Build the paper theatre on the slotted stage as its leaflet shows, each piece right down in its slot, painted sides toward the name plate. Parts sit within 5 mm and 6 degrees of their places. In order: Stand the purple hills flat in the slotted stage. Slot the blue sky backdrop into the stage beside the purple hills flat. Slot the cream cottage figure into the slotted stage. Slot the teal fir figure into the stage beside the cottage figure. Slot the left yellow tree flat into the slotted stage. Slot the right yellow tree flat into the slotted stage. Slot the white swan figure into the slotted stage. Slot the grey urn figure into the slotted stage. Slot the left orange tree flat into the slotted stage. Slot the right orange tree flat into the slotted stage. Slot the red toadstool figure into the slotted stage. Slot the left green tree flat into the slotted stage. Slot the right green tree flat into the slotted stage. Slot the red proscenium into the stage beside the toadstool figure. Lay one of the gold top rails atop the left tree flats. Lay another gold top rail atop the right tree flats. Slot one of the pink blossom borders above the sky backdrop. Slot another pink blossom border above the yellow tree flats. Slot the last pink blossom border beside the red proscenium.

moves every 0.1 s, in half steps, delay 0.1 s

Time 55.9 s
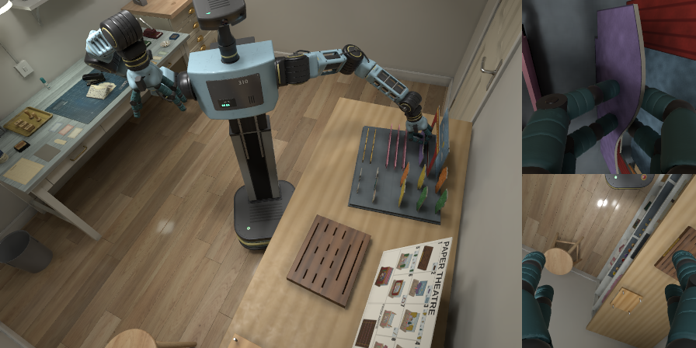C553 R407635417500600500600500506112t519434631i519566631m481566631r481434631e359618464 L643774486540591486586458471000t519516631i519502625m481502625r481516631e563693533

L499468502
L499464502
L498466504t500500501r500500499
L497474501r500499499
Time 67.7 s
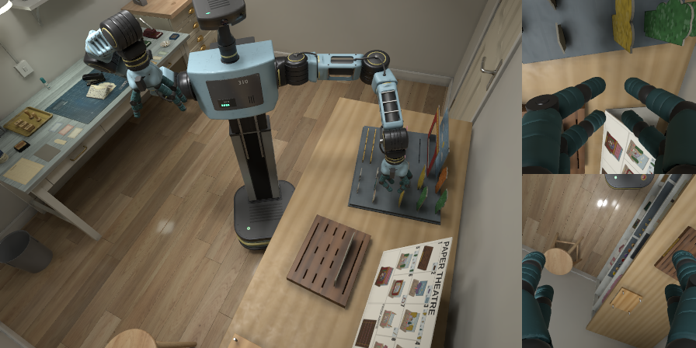C553 R407635417500600500600500506112t519434631i519566631m481566631r481434631e359617464 L589741408516598488589481460016t519521631i519489631m481489631r481521631e576674490

L578488573505498504500
L563490558503498503500
L547492545
L527494528502498501500
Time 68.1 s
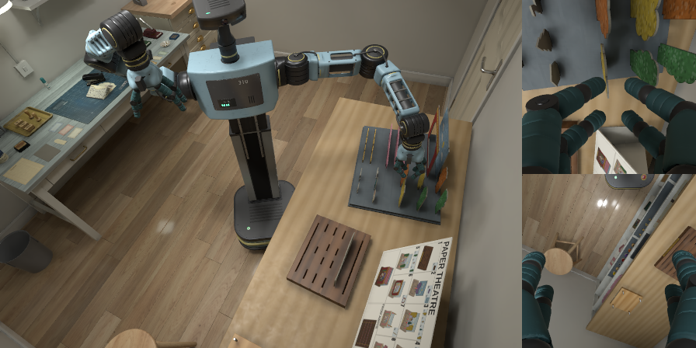C553 R407635417500600500600500506112t519434631i519566631m481566631r481434631e359617464 L603739420512599491591485461016t519521631i519489631m481489631r481521631e576674498

hold
hold
hold
hold
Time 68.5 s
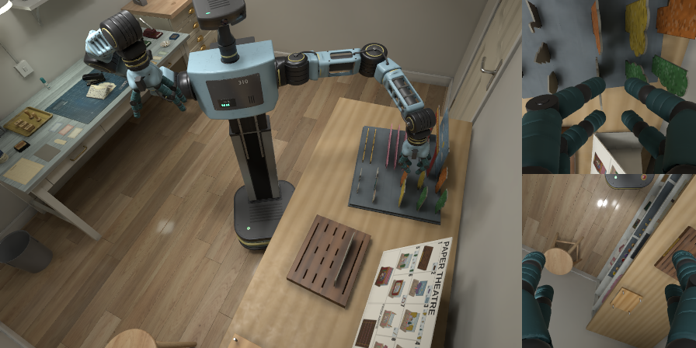C553 R407635417500600500600500506112t519434631i519566631m481566631r481434631e359617464 L606739423511599492591486461016t519521631i519489631m481489631r481521631e576674500

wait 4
L496498500
hold
hold
hold
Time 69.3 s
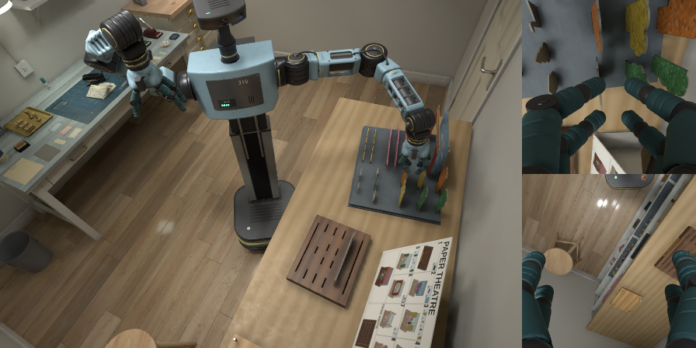C553 R407635417500600500600500506112t519434631i519566631m481566631r481434631e359617464 L606739423512599492591486461016t519521631i519489631m481489631r481521631e576674500

B499501500
B494508501
B485520502
B477531503
B473536504
